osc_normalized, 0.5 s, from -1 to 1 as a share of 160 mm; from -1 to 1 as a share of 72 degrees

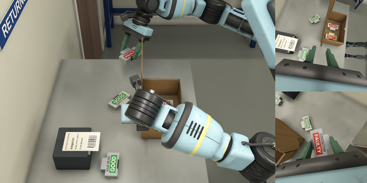R 713 -223 131, 35 37 -86, 74 -68 1, 55. L 662 193 207, 3 -58 -81, -100 -2 -2, 34. Base. Camera 660 844 935, 1 -72 -69, -100 -1 -1

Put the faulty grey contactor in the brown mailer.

[-0.739, -0.308, -0.001, -0.011, 0.011, 0.212, 0.10, 0.000, 0.000, 0.000, 0.000, 0.000, 0.000, 0.38, 0.000, 0.000, 0.000]
